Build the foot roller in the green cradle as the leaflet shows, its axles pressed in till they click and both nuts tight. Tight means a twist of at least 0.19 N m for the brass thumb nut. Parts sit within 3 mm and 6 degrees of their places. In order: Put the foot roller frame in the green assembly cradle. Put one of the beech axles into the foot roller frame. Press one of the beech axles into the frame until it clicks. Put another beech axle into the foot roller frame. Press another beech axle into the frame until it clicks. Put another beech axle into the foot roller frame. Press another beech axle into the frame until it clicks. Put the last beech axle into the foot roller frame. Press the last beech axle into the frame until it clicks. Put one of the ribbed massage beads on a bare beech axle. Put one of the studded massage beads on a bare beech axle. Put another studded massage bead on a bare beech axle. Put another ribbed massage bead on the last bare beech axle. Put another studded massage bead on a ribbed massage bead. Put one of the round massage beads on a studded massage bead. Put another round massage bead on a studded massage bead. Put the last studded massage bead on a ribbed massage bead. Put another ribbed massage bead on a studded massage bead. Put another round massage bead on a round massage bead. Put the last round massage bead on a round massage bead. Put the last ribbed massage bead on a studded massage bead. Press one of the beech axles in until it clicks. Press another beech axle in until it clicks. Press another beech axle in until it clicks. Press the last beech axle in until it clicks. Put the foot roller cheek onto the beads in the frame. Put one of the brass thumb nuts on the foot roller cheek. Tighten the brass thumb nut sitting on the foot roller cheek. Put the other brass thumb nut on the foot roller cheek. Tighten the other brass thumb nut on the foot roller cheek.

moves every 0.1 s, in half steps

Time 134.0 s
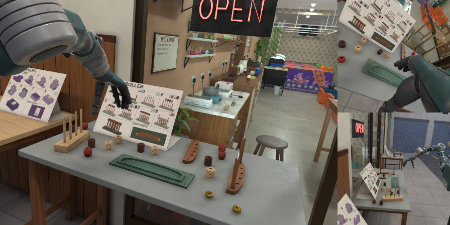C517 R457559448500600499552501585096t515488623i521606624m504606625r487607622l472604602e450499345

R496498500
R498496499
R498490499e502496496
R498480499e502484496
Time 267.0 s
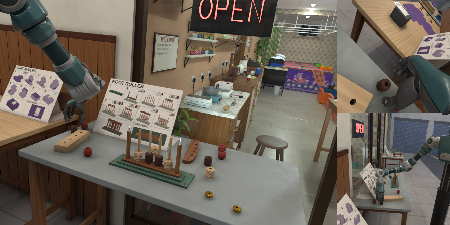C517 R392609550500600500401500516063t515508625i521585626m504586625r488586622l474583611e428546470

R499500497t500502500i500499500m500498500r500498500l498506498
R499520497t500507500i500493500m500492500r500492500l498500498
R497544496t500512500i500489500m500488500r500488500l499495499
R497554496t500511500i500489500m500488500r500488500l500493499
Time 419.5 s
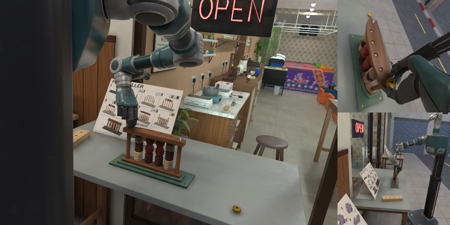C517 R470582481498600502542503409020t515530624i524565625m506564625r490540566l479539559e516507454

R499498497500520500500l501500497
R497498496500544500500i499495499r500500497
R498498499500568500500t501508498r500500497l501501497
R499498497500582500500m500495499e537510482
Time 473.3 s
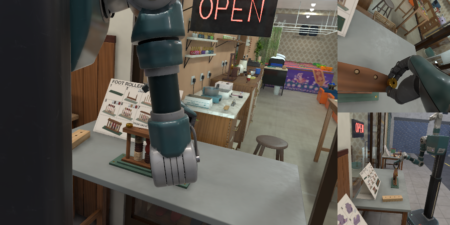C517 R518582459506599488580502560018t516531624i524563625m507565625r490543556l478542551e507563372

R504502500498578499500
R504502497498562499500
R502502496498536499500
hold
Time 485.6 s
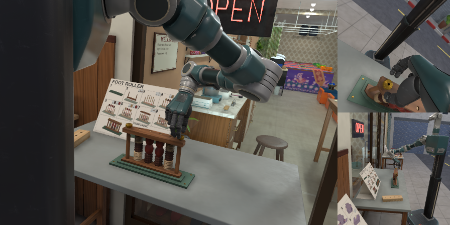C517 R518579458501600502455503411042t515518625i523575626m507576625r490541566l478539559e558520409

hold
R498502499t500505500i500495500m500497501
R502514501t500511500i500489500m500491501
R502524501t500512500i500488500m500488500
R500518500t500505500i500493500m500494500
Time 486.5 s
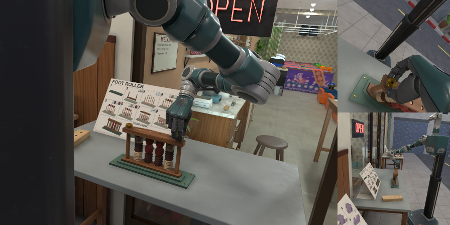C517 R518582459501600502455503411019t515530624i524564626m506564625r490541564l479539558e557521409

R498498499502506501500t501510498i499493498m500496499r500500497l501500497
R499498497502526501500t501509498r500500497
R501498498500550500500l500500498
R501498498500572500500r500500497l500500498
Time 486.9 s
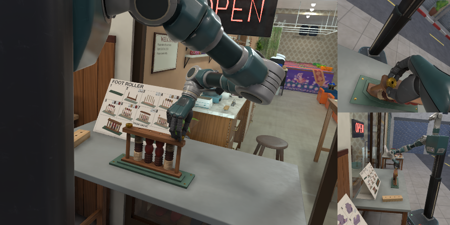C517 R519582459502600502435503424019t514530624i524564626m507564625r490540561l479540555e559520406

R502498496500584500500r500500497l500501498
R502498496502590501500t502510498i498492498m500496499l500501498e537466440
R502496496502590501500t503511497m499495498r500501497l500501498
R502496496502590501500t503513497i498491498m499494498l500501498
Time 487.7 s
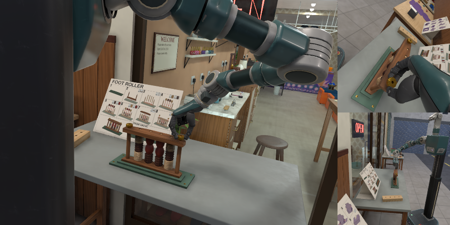C517 R520582458503600499408503539018t514531624i525564626m506565625r490542557l478542551e572502384

R499498497500578500500r499501499
R497496496500570500500
R495496496502562501500t502511497i498490497m500494498
R494498495502558501500t502512497e502494481
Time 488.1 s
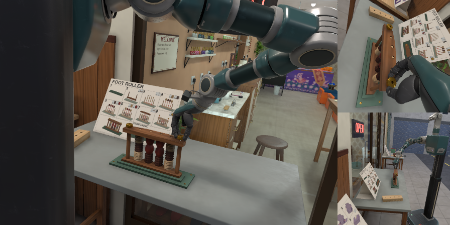C517 R520583458502600497434504575018t515531624i525564626m506564625r490543556l478542551e574493382

R492498494500558500500e499518475
R491498496500564500500t502508498i498493498m500497499e492544465
R492496498500574500500t503510498i498492498m500496499e480578453
R494496499502586501500t503511497m500496498e463612442
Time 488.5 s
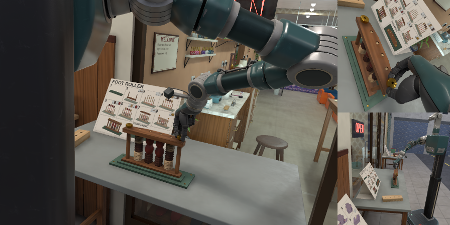C517 R519583458501600496474504596019t514530624i524563625m506564625r490543556l478542551e572502375

R496498500503590499500t504513496m500495498
R496498500501592498500t504512496m500496498
R493498501500592500500t503511497
R493498501500592500500
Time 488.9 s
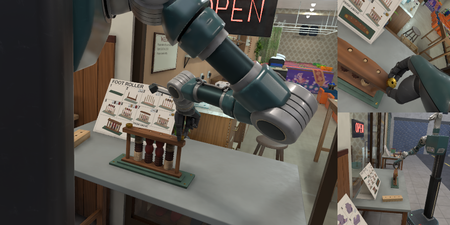C517 R519582458498600498545503589018t515530624i524563626m506564625r490543556l478542551e558529367

R495498502500590500500t503512496i498491497m500495498e410604530
R493500501498584499500t503513496
R493500501498570499500
R493498501498550499500
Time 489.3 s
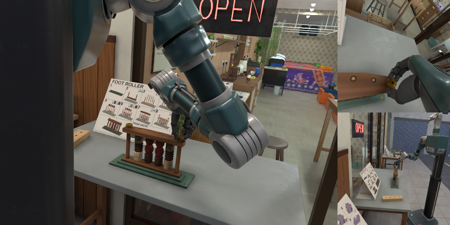C517 R518582458497600499585503552018t514530624i524563626m506564625r490543556l478542551e541548373

R493498501498526499500
hold
hold
R494498499500498500500
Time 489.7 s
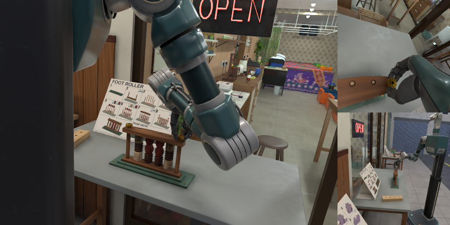C517 R518582458497600499589503546018t514530624i524563626m506564625r490543556l478542551e537551376

Rt503511498i499493498m500496499
Rt501504499i500497499m500498499
Rt500499500i500501500m500501500
R496496500m500501500
Rt500498500i499502500m500502500
Rt500498500i500502500m500502500
R496500498t500495500i500506500m500505500r500500501l500500501
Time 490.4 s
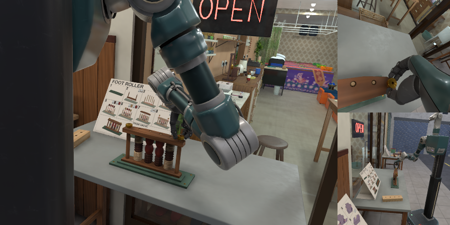C517 R518582459497600499589503546023t514528624i523566626m506567625r490543556l478542551e537551376

Rt501491500i500510500m500510500r500500503l500499504
Ri500508500r500499503l500499503
Rm500504500r500498507l501498505
Rl500500503
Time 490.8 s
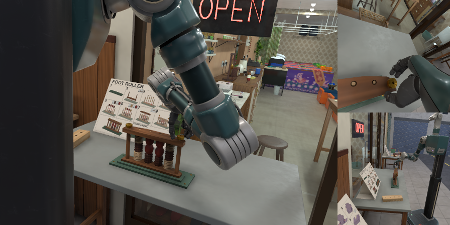C517 R518582459497600499588503547041t515520624i524575626m506576625r490541560l478540555e537551376

Rt500499500r500500504l500500503
Rr500500502l500500502
R499492497r500500502
R499486497500496500500
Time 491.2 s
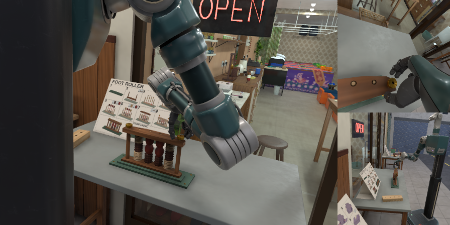C517 R518582458497600498588503547041t515519624i524575626m506575625r490541565l478540558e537551376

R496482498500474500500l501500501e534474490
R496484498500446500500e563450475
R497488496501416498500e592418460
R497494496500396500500l500499501e609388457
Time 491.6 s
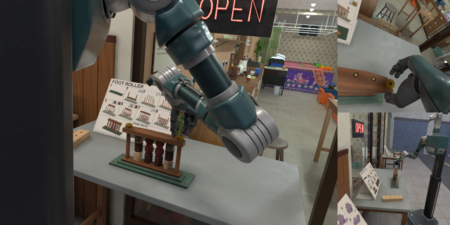C517 R518579458498600497568503574041t515519624i524575626m506575625r490541566l479540559e548542372

R495496497500386500500
R492496498500384500500
R492498498502386501500e589326527
R493498501501390503500l501500500e571324556
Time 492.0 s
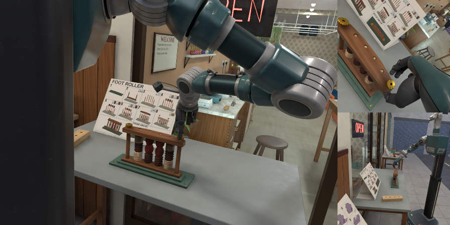C517 R518579458501600496493504600041t515519624i524575626m506575625r490540566l478539560e569512371

R497496501501406503500
R501494503502428501500
R504498502500440500500
R503498499500442500500
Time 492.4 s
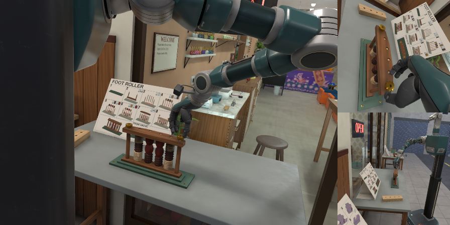C517 R518579458503600497440504580041t515519624i524575626m506575625r490541566l479539560e574493380

R501498498502438501500
R498498499500434500500
R497500501500430500500
R498500499500414500500
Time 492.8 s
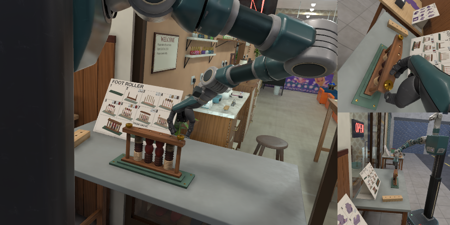C517 R518579458503600498411504545041t515519624i524575626m506575625r490541566l479539560e573500382

R497500496500398500500
R497498496500386500500
R498500499499384497500
R498500499499384497500e459542585
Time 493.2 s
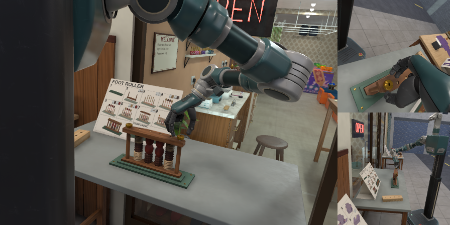C517 R518579458502600502405503470041t515519624i524575626m506575625r490541566l479539560e566516393

R499500497499386497500
R499500497499400497500
R499500497499418497500e475508552
R499500497499450497500
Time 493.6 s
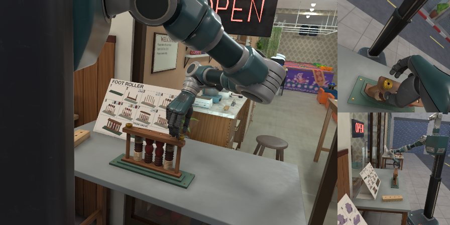C517 R518579459500600503447502415041t515519624i524575626m506575625r490541566l479539560e559520407

hold
hold
hold
R501512498501500498500t500502500i500496499m500498500
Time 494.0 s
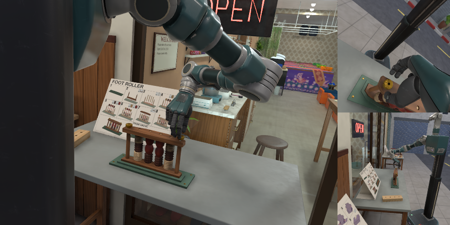C517 R518579459501600502455502411041t515519624i524575626m506575625r490541566l479539560e558519409

R502524501t500507500i500490499m500492500
R500520500t500511500i500488500m500488500
Rt500508500i500493500m500492500
R499500497i500499499m500498499l500500499
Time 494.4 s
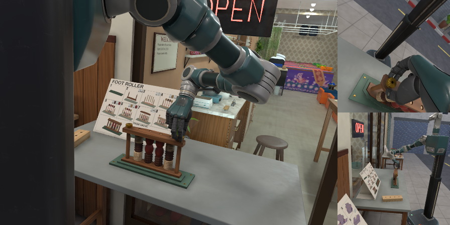C517 R518582459501600503455503411022t515528624i524565626m506565625r490541566l479539560e558521409

Rt501506498i499498498m500499498r500500497l500500498
Rl501500497
R498498499500504500500t501503499i499498500r500500497
R499498497500522500500t501503499i500497500r500500497l501501497
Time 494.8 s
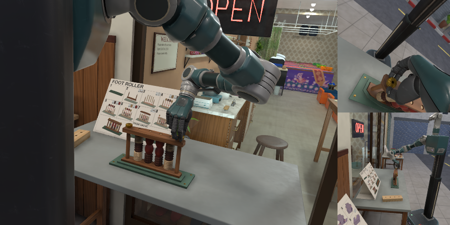C517 R519582459501600503454503411020t515530623i523566625m506566624r490540563l479539557e558521409

R499496497500546500500t500504499
R500498496500568500500t500506499i500495499m500496500r500500497l500500498
R502498496502582501500t501506499r500501497l500500498e533476449
R502496496502588501500t502507499i499495499m500495499l500500498
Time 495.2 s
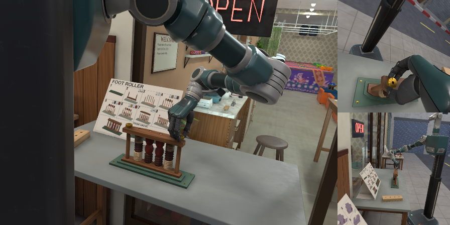C517 R519582459502600502426503433020t514530623i524565625m506565624r490540560l479540555e562518402

R501496498502590501500t503509498i499495499m500495498r500501497l500501498
R502498496500590500500i499494499m500494498l500501498
R502498496502592501500t503511497i499492498m500492498r500501498
R502498496502592501500l500501499
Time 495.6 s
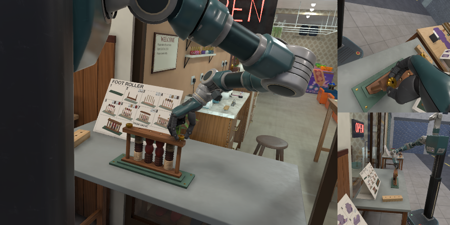C517 R519583458503600500400503498019t515531624i524565625m507565625r490542557l478541552e569510389

R502498496502590501500r500501499l500501499
R499498497502584501500t502510497r500501499
R499498497502578501500
R497498496500570500500
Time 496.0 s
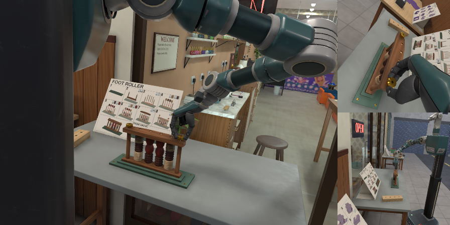C517 R520583458502600498414503550018t515531624i524565625m507565625r490543556l478542551e573496383

R496498494500562500500
R494498495500558500500e503486490
R494498495502556501500e500508478
R493498497502560501500e495534469
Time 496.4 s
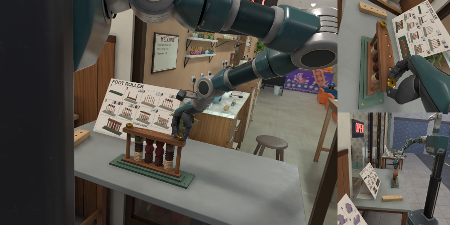C517 R520583458502600497444504583018t515531624i524564625m507564625r490543556l478542551e574494380

R493498497500572500500
R494498499500584500500
R496498500501592498500
R496498500501592498500
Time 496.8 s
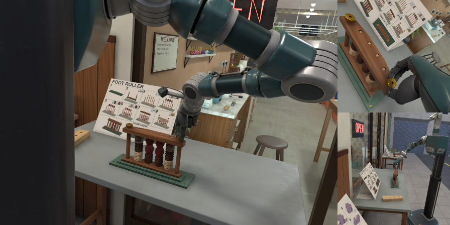C517 R519583458499600497502503600018t515530624i524563625m507564625r490543556l478542551e568513371

R496498500501592498500
R495498502500592500500
R495498502500592500500e411610524
R495500502500586500500
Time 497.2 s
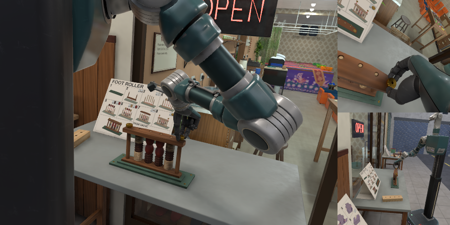C517 R519582458497600498562503578018t515530624i524563625m507564625r490543556l478542551e551538370

R493500501498574499500
R493498501498556499500
R494498499498530499500
hold
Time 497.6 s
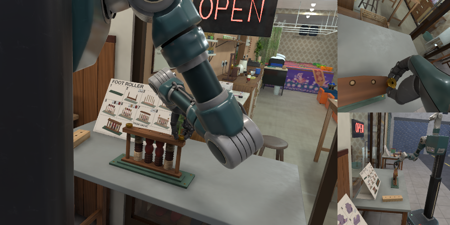C517 R518582458497600499588503548018t514530624i524563625m507564625r490543556l478542551e539549376

hold
R494498499500500500500t503511497i499494498m499494497
Rt501505499i499497499m500497499
R496498500t500499500i500501500m501500500
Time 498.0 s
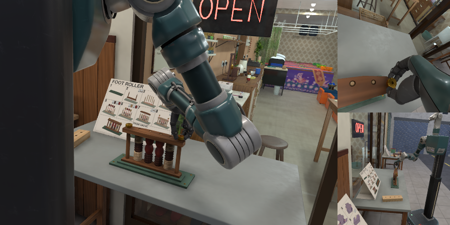C517 R518582458497600499588503547018t515530624i524563625m506564625r490543556l478542551e538550376

Ri500501500m501501500
Rt500498500i500502500m500502500
R496498498t500498500i500502500m500502500
Rt500496500i500504500m500503500
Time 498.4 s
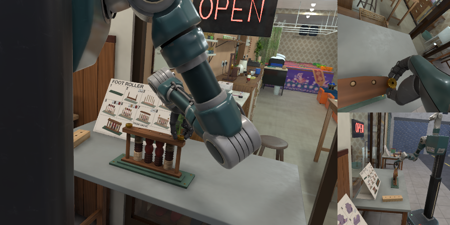C517 R518582459497600499588503547024t514527624i524566625m507567626r490543556l478542551e538550376

Rt501491500i500509500m500510499r500500503l501498504
Rr500499504l500499503
Rm499506500r500498507l501498506
Rr500499504
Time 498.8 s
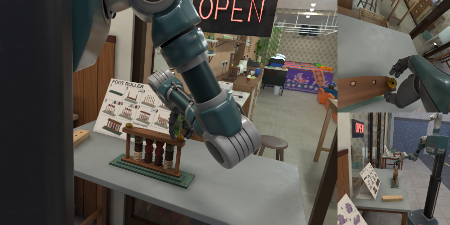C517 R518582458497600499588503547041t515519624i524574625m506576625r490541561l479540556e538550376

Rm500499500r499501504l500500503
Rm500499500r500500502l500500502
R498494499r500500502l500500502
R498486499
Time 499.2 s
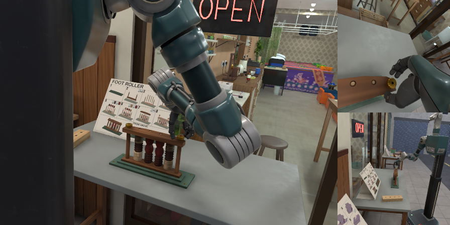C517 R518582459497600499588503547041t515519624i524575625m506575625r490541564l478539559e538550377

R496482498500480500500r500499501
R496484498500454500500r500499501e555456478
R497488496501424498500e586424464
R497494496500402500500e604394459
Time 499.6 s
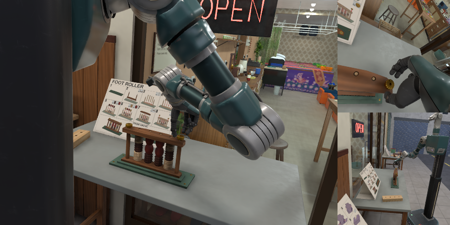C517 R518579458499600498564503576041t515519624i524575625m506575625r490540565l478539559e548542373

R495496496500392500500
R495496497500388500500
R492496498500388500500e592332517
R491498500499388502500e574326549
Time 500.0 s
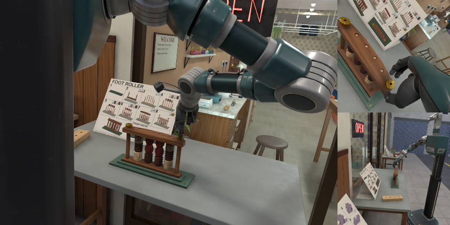C517 R518579458502600496491504600041t515519624i524575625m506575625r490540566l478539559e568514371

R496498500501402503500
R501496503501422503500
R502496501502450501500
R500498500502478501500
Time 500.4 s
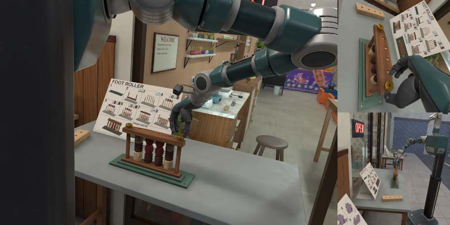C517 R518579458502600497447504585041t515519624i524575625m506575625r490540566l478539559e574493380

R499500497
hold
hold
R499508497t500505500i500494500m500494500
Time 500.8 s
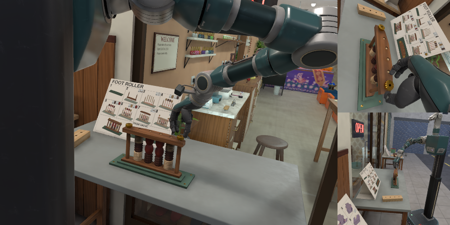C517 R518579458502600497445503583041t515519624i524575625m506575625r490540566l478539559e574493380

R504520497t500511500i500489500m500489500
R505522498i499488500m500488500
Rt500508500i499495500m500495500
R497502496t500502500m500496500
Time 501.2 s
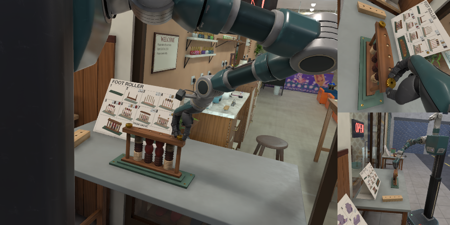C517 R519582458502600497445503583021t515529624i524564626m506564625r490540566l478539559e574495380

R497500496t500499500i500498500m500499500
Rt501505499i500495499m500496499r500500499l500500499
Rt501507498i499494498m500495498r500500497l501500497
R497500496500512500500
R495500496500530500500t501509498i499494499m500494498r500500497
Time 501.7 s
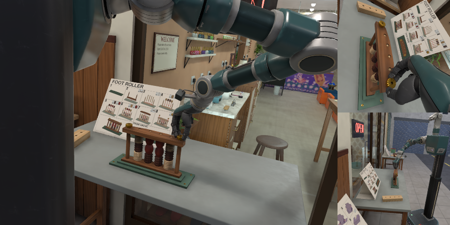C517 R519582458502600497447503585019t515529624i524563625m506563625r490540563l479539557e574496379

R494500495500554500500t501508498r500500497l501501498
R495500497500574500500t501509498l500500498e476588449
R496500498502588501500t502511497i499494498r500500497l500500498
R496500498500592500500t503513497i499494498m499494498l500500498
